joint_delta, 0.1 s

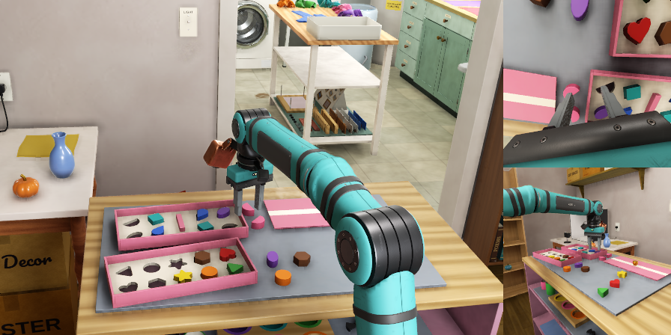R joints -20 17 79 0 84 -12, 783 259 85, 0 1 -100, -52 86 0, 50. Base. Camera -559 338 852, 90 -5 -44, -4 -100 4

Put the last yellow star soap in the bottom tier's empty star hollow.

R553470540497490453500 B500500500
